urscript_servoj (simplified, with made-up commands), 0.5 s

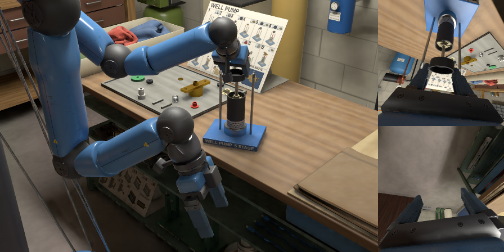R joints 54 -7 133 2 -105 -5, 293 -495 133, 24 -27 -93, 75 66 0, 94. L joints -42 43 73 -44 -105 68, 621 -67 248, 49 45 -74, -67 74 0, 57. Torso joints 686. Base. Camera -105 -1170 794, 40 78 -49, 89 -46 -2
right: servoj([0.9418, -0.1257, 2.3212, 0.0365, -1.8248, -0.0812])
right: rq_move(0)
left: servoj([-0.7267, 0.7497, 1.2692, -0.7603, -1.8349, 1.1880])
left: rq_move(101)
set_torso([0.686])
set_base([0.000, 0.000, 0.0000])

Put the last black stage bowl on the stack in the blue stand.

right: servoj([0.9409, -0.1257, 2.3212, 0.0359, -1.8247, -0.0807])
left: servoj([-0.6921, 0.7495, 1.2518, -0.7465, -1.7997, 1.1770])
left: rq_move(113)
set_base([0.000, 0.000, -0.0002])
